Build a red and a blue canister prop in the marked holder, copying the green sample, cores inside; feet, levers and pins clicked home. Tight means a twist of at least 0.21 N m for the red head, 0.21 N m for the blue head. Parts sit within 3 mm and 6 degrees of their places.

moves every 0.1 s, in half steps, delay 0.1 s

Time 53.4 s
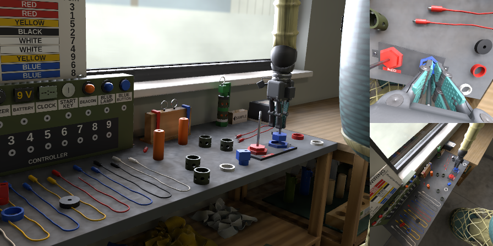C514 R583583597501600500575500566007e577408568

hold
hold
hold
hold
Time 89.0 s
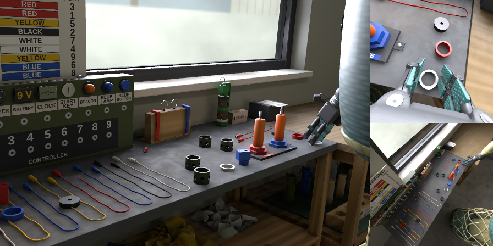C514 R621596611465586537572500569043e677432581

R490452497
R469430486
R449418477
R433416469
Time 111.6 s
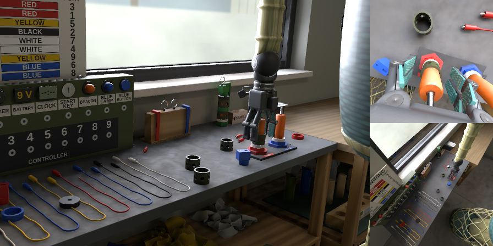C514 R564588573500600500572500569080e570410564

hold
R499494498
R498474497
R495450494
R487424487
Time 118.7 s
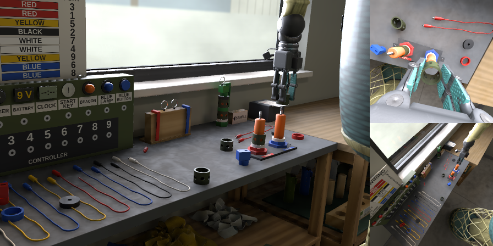C514 R586558594500600500572500569039e595386560

R501544502
R500540500
R499534498
R499532498
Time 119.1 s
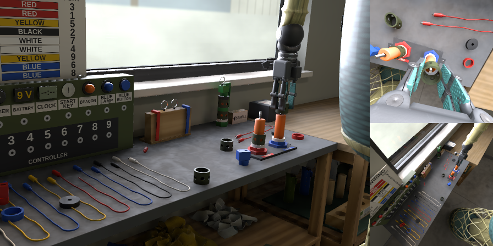C514 R586567594500600500572500569039e594394565

R500548497
R499566498
R500570500
R501558502
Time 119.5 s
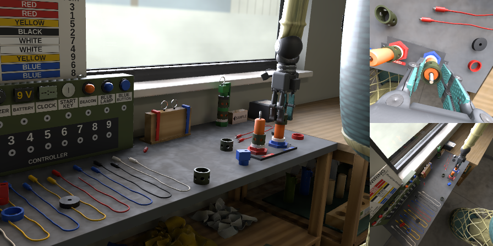C514 R586579594500600500572500569039e592405572

R500540497
R500526497
hold
R500502497
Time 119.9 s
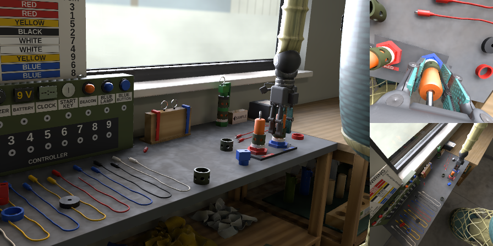C514 R586588594500600500573500569039e592411576

hold
hold
R500500500
hold
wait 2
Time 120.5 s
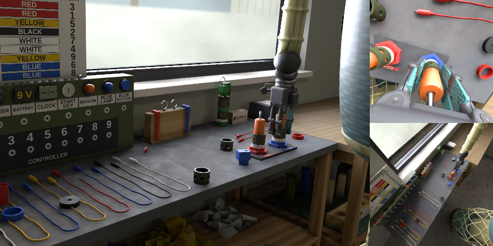C514 R586588594500600500572500569039e592411576

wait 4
R500500500500500500540
hold
hold
R499498498
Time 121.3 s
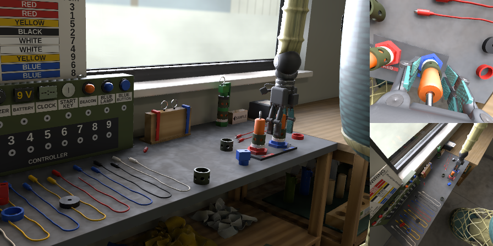C514 R586588594500600500572500569080e592411576

hold
R502486499
R504468502
R505440506
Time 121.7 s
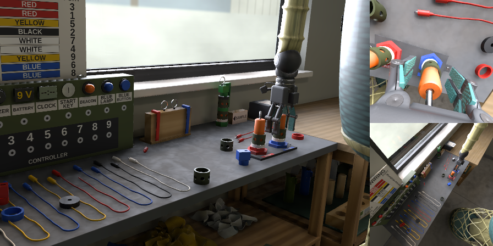C514 R586585594500600500572500569079e593408574

R510416513
R514408515
R515418516
R521442527
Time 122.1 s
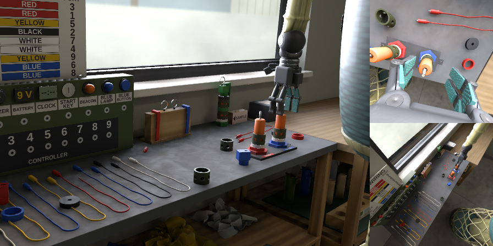C514 R589566598499600500573500569079e598393566

R530470538
R536498543
R537514544
R539536546
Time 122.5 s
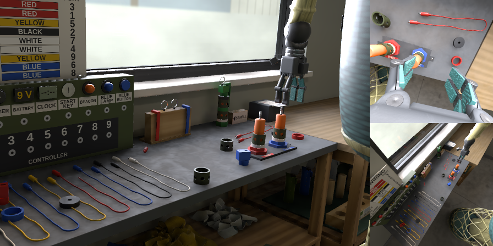C514 R596564607500600500573500569079e605393568

R541558549
R543572552
R546578555
R542572551
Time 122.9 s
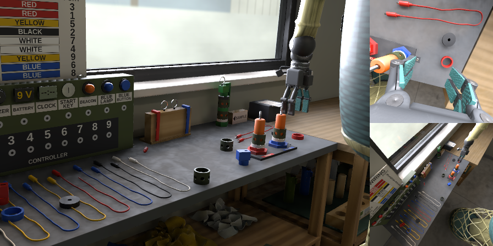C514 R605579619500600499572501569079e612408579

R539560543
R527544532
R518530519
R509516511
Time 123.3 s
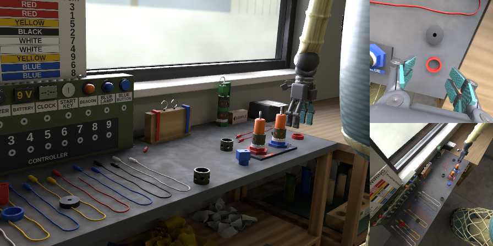C514 R612590627500600499572501569079e618419585

hold
hold
hold
hold
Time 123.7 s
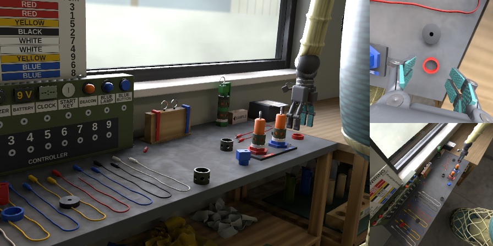C514 R612590627500600500573500569079e618420585

hold
R498512501500500500481
R497524500
R496532498
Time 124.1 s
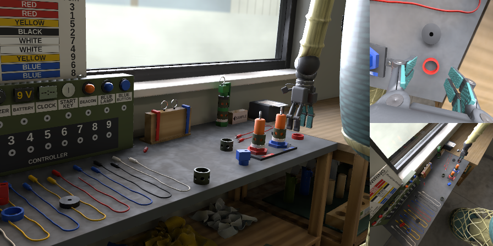C514 R612593627500600500573500569060e618422586

R498532497
R498526497
R499518498
hold
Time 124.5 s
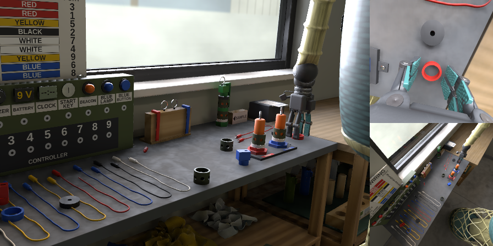C514 R611599627500600500572500569060e617428588

hold
R499498498
hold
hold
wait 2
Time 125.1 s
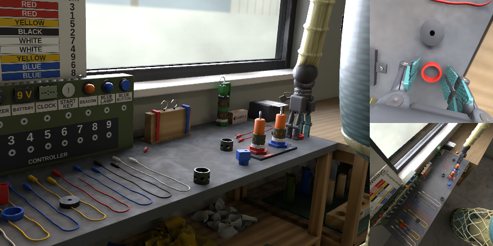C514 R611600627500600500572500569060e617428588

R499496496
hold
R499498498
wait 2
R500498500500500500460
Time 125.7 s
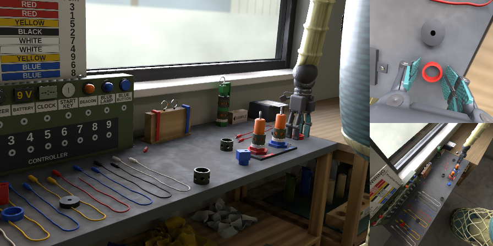C514 R611599627500600500572500569060e617428588

R499498498500500500460
R499498498500500500460
R500500497500500500490
R500488497500500500490
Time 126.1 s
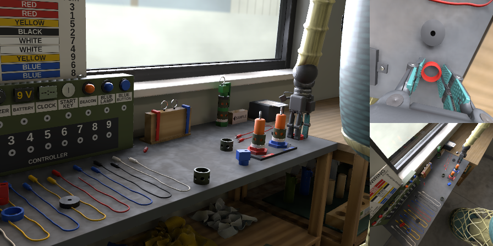C514 R611599627500600500573500569041e617428588

R498468497500500500490
R487446487
R474430470
R461420457
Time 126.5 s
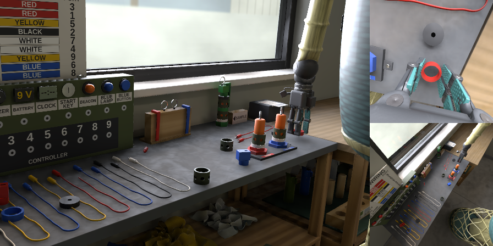C514 R609589624499600500572501569041e616418584

R454420447
R450422443
R447424442
R450426445
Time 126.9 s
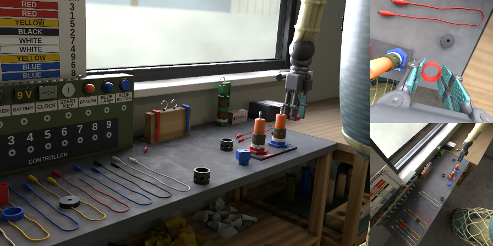C514 R600574614500600501572500569041e607400574

R456432450
R457446452
R455466449
R447484442
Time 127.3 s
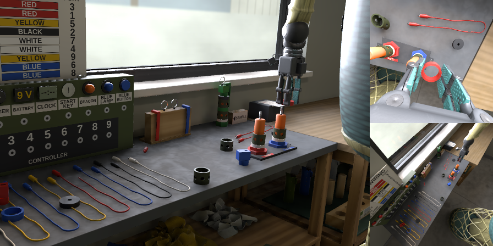C514 R590561603500600500572500569041e600389563

R436494431
R431498425
R428500421
R435498427
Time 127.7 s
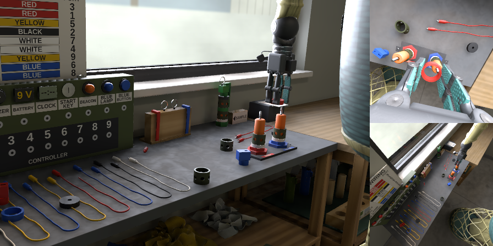C514 R577560587500600500572500569041e586386556

R444498435
R455500449
R470502465
R482502481
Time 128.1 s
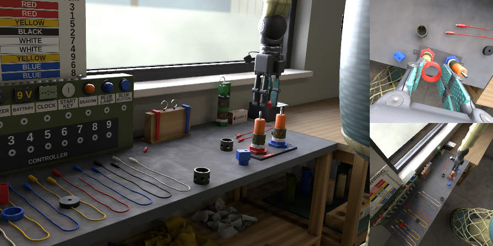C514 R566560574500600500572500569041e577385550

R492500493
hold
hold
hold
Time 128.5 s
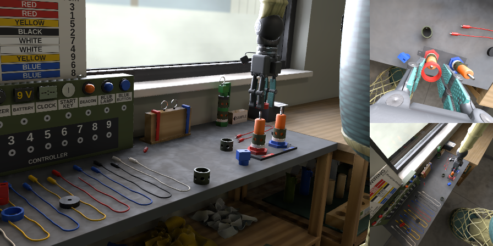C514 R564560573500600500573500569041e577385549

R499516498
R498534497
R499544498
R500542500
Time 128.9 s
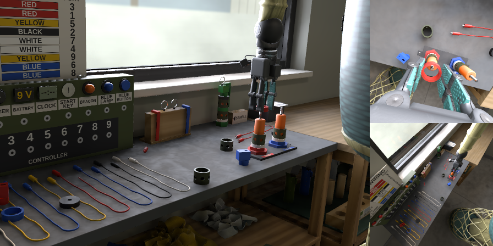C514 R564565572500600500572500569041e574390553

R500536500
R502534499
R500542497
R499546498
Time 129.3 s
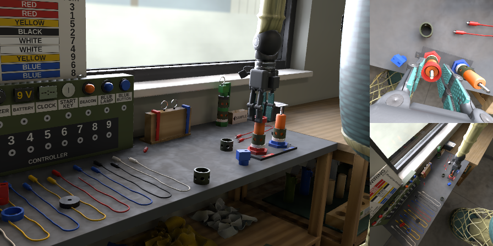C514 R564574572500600500572500569041e572398558

R500540500
R500528500
R502512499
R500502497
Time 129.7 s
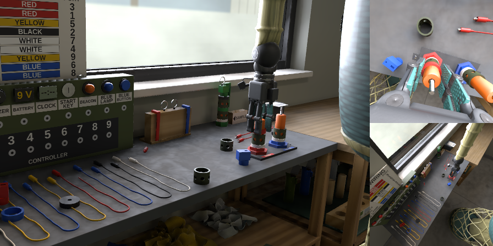C514 R564581573500600500572500569041e571404562

hold
hold
hold
hold
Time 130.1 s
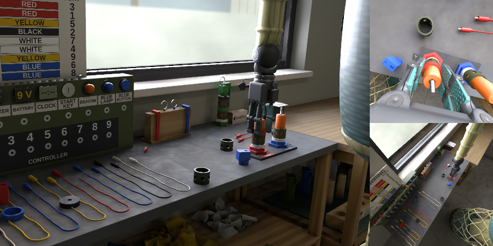C514 R564581572500600500572500569041e571404562

R500500500502500499539
hold
R500500500500500500500
hold
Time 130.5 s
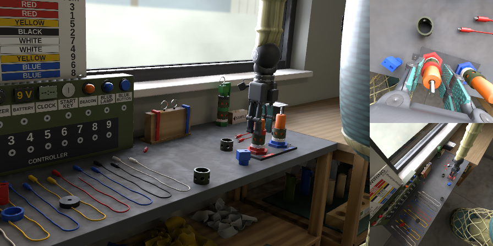C514 R564582573500600500572500569064e570404561

hold
R499500498
hold
hold
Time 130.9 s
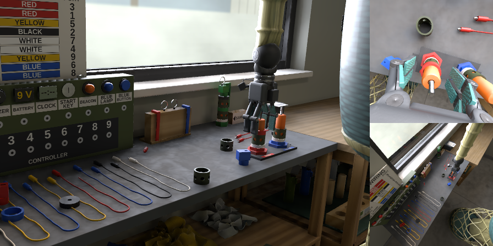C514 R564582573500600500572500569080e571404561

hold
hold
hold
Re509500505
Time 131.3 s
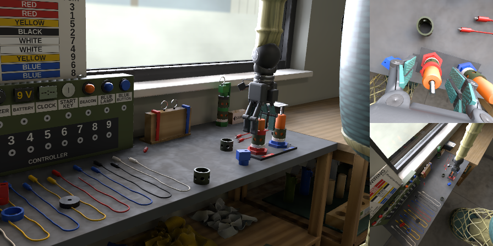C514 R564582573500600500572500569080e570404561

hold
hold
hold
Re509500505
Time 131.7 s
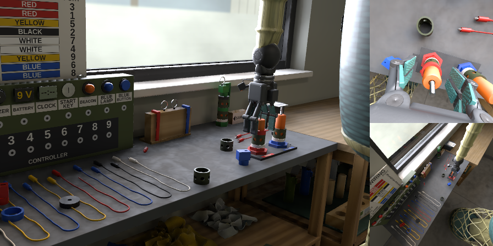C514 R564582573500600500572500569080e572404562

hold
R499498498
hold
Re513500507
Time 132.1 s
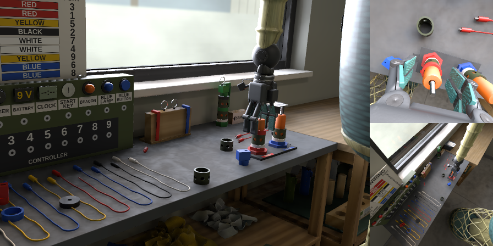C514 R564581573500600500572500569080e573404562

hold
hold
R502500499e516502510
R499496498e525498513
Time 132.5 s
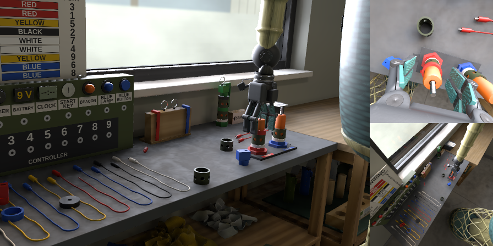C514 R564582573500600500572500569080e575404564

R498478497e535482506
R492456493e546462497
R487430487e561444490
R480418480e569436484
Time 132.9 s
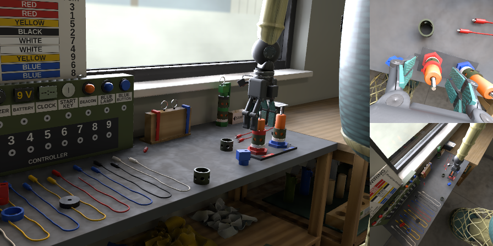C514 R563575572500600500572500569080e585397564

R472432474e545450480
R461458467e508470478
R444482458e462486471
R430500446e429498464
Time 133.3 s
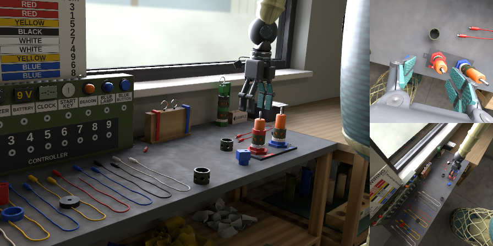C514 R556562566500600501573499569080e586389558

R421510435e410506459
R419514432498500501500e409510455
R419516432e413514454
R418516434e420516453
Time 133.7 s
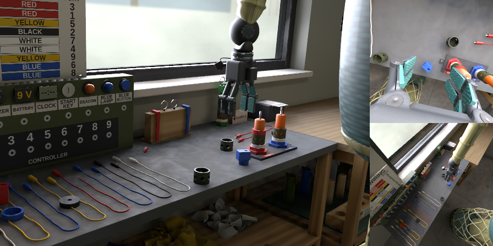C514 R539565552501600500573499569080e566391547

R417514433e425516452
R419516432e431518455
R417514433e436520454
R418514434e440522456
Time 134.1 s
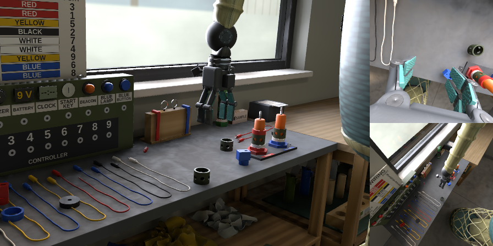C514 R521568537501600500573499569080e550395536

R417516433e443522456
R419516432e447524458
R419516432e450526458
R418514434e454526460
